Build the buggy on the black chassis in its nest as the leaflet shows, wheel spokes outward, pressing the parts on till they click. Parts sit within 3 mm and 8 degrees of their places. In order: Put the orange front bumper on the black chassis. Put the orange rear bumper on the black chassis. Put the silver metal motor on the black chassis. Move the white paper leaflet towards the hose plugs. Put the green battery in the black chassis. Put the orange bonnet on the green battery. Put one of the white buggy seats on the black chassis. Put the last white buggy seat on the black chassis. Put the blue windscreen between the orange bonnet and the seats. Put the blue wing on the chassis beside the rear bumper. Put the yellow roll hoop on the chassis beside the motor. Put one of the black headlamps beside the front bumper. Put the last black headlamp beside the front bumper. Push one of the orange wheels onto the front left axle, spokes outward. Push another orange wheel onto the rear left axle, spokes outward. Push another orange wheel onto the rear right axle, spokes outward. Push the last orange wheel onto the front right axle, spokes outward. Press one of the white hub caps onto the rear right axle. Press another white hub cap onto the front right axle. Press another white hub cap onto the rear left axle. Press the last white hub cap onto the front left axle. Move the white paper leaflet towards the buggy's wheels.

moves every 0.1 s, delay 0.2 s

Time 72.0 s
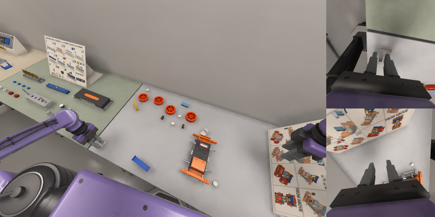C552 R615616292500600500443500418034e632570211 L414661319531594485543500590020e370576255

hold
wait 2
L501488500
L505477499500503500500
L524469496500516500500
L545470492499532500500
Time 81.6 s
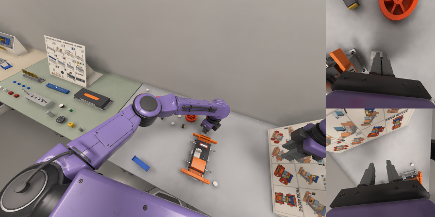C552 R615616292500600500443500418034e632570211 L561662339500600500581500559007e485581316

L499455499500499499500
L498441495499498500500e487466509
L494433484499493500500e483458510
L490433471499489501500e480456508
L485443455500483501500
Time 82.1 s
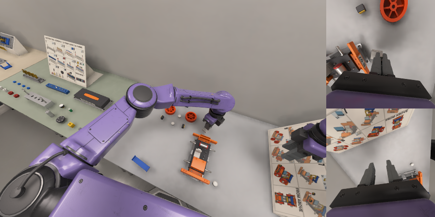C552 R615616292500600500443500418034e632570211 L561643337501600500579499561007e480569320

L481455444499479501500
L478473434499475501500
L477490432499474501500e489465494
L479511441499477501500
L484526456498483501500
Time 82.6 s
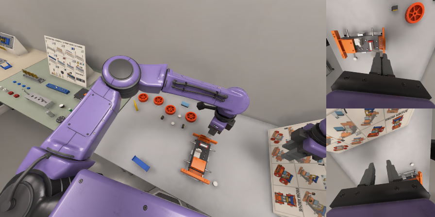C552 R615616292500600500443500418034e632570211 L553625313500600501555499583007e472548320

L491531476498490501500
L496528490
L499517497
L500508499
hold
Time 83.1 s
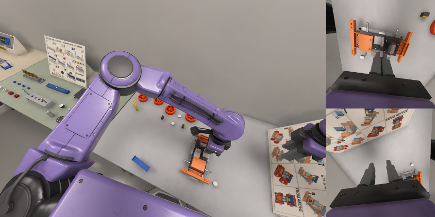C552 R615616292500600500443500418034e632570210 L549636301499600499541501591007e474548319

L500500500
hold
L500501500
L500507500
L499515500e502509502
L499521500e503514503
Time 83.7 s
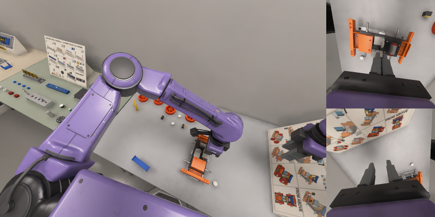C552 R615616292500600500443500418034e632570211 L549637301499600500541501591007e474549319

L499522500
L500516500
L500511500500500499500
L500507500
L500508499
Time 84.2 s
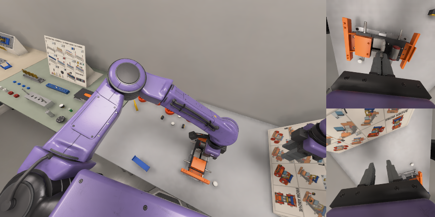C552 R615616292500600500443500418034e632570211 L549645301499600499541501591007e476553320

L500508500
L500509500
L500511500
L500513500
hold
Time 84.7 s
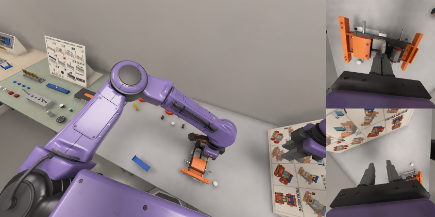C552 R616616293501600500443500418034e632570211 L549647301500600499541501591007e477554320

hold
L500508500
L500504500
L500502500
L500500500
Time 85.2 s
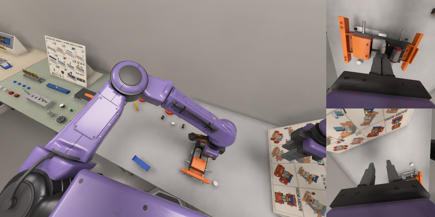C552 R616616293500600500443500418034e632570211 L549646301500600499541501591007e477554320

hold
hold
L500500500501500500510
L500500500500500500508
Le499502501
L500499500500500500500
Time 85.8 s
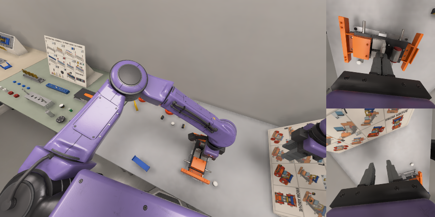C552 R615616292500600500443500418034e632570211 L549646301500600500541500591015e476554320

hold
hold
hold
L499488500
L499476502500501500500
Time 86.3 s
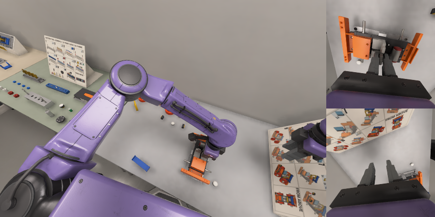C552 R615616292500600500443500418034e632570211 L549646301500600500541500591015e476554320

L497465515501508501500e487487503
L494465531502517503500e484494506
L491475554503528505500e483505510
L489490571505537507540e485515511
L488503581506542507540e486523512
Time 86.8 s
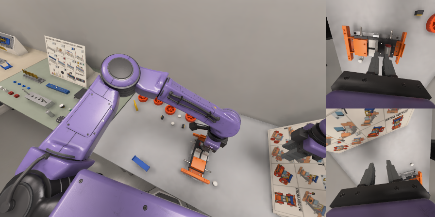C552 R615616293500600500443500418034e632570211 L547634311497600502557499582015e471550322

L488509583507543506540e487528512
L489510583508543504540e486528511
L489511582509543503533e485526509
L490513582510544502500e485529508
L490515582510543501500
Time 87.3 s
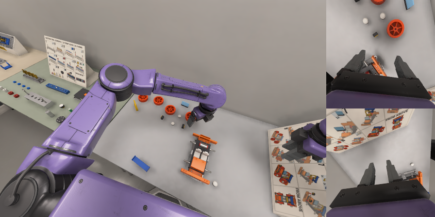C552 R615616292500600500443500418034e632570211 L542636350496598517597500524088e464562327

L491517581510543499500
L492518578510542498500
L493520570509538497500e495529501
L495522558508531497500e501529498
L497525537506520497500
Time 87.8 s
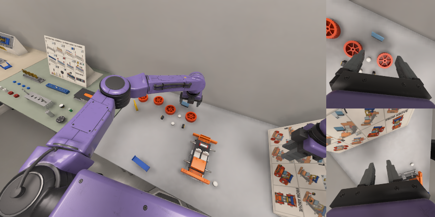C552 R615616292500600500443500418034e632570211 L539643382510596527594500466088e460574328

L499524518504510498500
L501517505
hold
L501502500
hold
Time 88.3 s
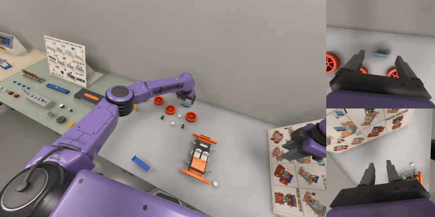C552 R615616292500600500443500418034e632570211 L538652391517594529586500449088e462582327

hold
L500507500500501500478
L501515500
L501524500
L500528500
L500526500
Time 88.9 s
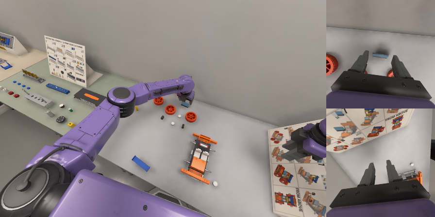C552 R615616292500600500443500418034e632570211 L538658392517594529586500449066e464584327

L500520500
L500511500
L499504500500500500460
L500500500500500500460
L500500500500500500460
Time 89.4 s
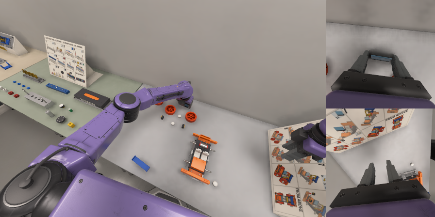C552 R615616292500600500443500418034e632570211 L538665392517594529586500449057e466588325

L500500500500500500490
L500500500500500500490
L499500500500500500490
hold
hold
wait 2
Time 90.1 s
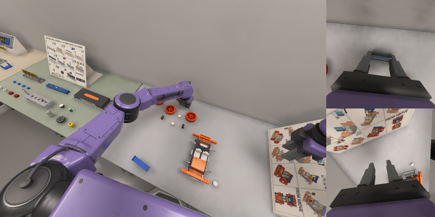C552 R615616292500600500443500418034e632570211 L538665392517594529586500449051e466588325

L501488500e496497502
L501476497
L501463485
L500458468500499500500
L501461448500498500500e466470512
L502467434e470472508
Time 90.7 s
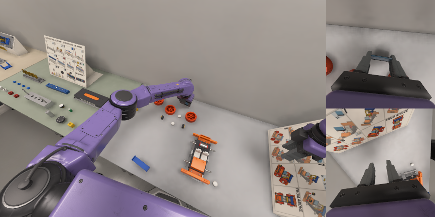C552 R615616292500600500443500418034e632570210 L538656389518594530586500449052e459581328

L502475426499498500500e477475505
L502477424499497501500e487475502
L502480423e494475500
L503481423499497501500e500477499
L503483423e509476497
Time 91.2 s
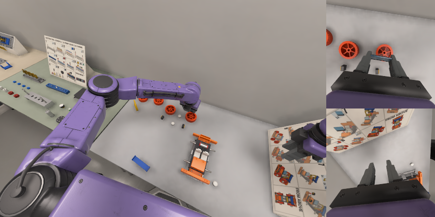C552 R615616292500600500443500418034e632570211 L539641356517594531588500452051e449569330

L503484422499497500500e514476496
L502486422499497501500e520476494
L503487421e526477492
L503490422499498501500e532477489
L503494424499498500500e537480486
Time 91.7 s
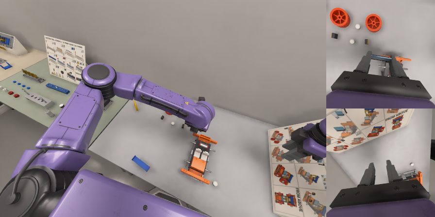C552 R615616292500600500443500418034e632570211 L540634325516594531590500456051e455559328

L502505435499498500500e537490486
L501515451499498500500e531499489
L500523472e523508493
L500524488e514512497
L499517497500500500500
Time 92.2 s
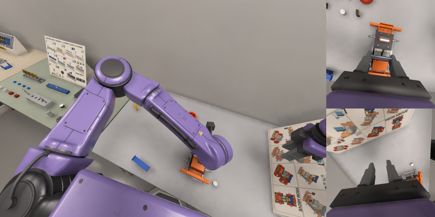C552 R615616293500600500443500418034e632570211 L541635296514594531591500458051e470554324

hold
hold
hold
hold
L501501501499500500500
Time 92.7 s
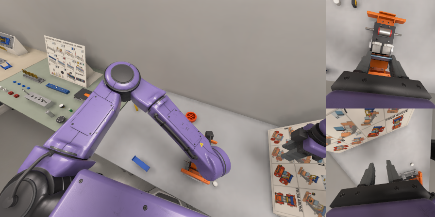C552 R615616292500600500443500418034e632570211 L541641294514594531591500458051e471557323

L501502501499500501500
L500504500
L500505499
L500506499
L500507500
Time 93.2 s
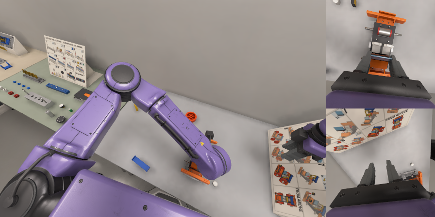C552 R615616292500600500443500418034e632570211 L541642294513594531591500458051e472557323

L500509501
L500509501
L500511501499500500500
L500513502
hold
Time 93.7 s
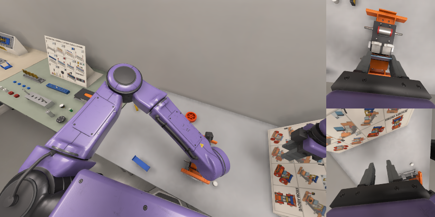C552 R616616293501600500443500418034e632570211 L542644295514594531591500458051e473558324

hold
L500508501
L500504501e499505501
L500502500
L500500500
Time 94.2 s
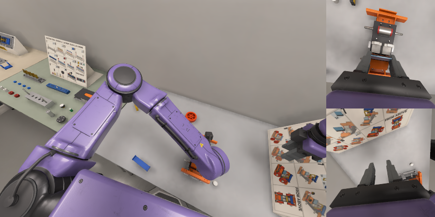C552 R616616293500600500443500418034e632570211 L542644295514594531591500458051e472558324

hold
hold
L500500500499500500510
L500500500499500500508
hold
hold
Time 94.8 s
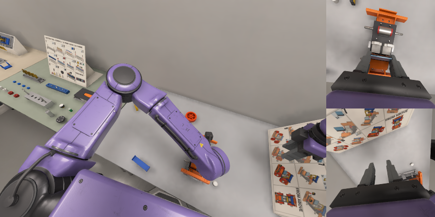C552 R615616292500600500443500418034e632570211 L542643295514594530591500458061e472558323

hold
hold
L499489500
R498500500500500500526 L499476501500499500500
R488501500 L496460504500496501500e489476499
R474503500 L490453510499490501500e482471499
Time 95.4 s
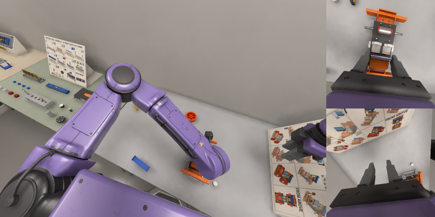C552 R615616292500600500443500418036e632570211 L541640294514594530591500459059e470556323

R454507500 L476465524497475501500e473473501
R438510501 L462484538494460501500e466478503
R427511501 L452502548493450501500e461487506
R422512501 L450508551492446500500e458492506
R421513501 L450512550493446499500e456497506
